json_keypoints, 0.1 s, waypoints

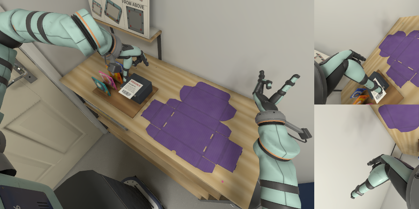R 715 -162 316, 71 19 68, 38 71 -60, 60, tips 13 -11 103, 13 88 104, 5 37 62. L 481 176 295, 0 0 -100, -100 0 0, 60, tips 13 11 103, 13 -88 104, 6 -36 63. Base. Camera 281 -133 646, 36 40 -84, 68 -73 -6
{"right": {"points": [629.8, -185.4, 235.2, 700.0, -190.8, 340.2, 730.2, -134.1, 292.5], "thumb": [12.8, -10.5, 103.2], "index": [13.1, 87.6, 104.3], "middle": [4.7, 36.5, 62.4]}, "left": {"points": [481.1, 175.5, 414.9, 440.8, 175.7, 295.0, 520.8, 175.8, 294.8], "thumb": [12.7, 10.5, 103.2], "index": [13.1, -87.7, 104.3], "middle": [5.6, -36.4, 62.9]}, "base": [0.0, 0.0, 0.000]}

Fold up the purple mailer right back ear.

{"right": {"points": [627.6, -154.8, 292.4, 720.8, -239.4, 305.5, 751.9, -165.7, 313.2], "thumb": [12.6, -10.3, 103.3], "index": [13.3, 89.0, 104.2], "middle": [5.1, 36.9, 63.2]}, "left": {"points": [480.1, 177.4, 414.8, 439.9, 177.3, 294.8, 520.1, 177.4, 294.8], "thumb": [12.7, 10.3, 103.3], "index": [13.7, -89.0, 104.3], "middle": [5.6, -36.4, 62.8]}, "base": [0.2, -0.2, -0.001]}
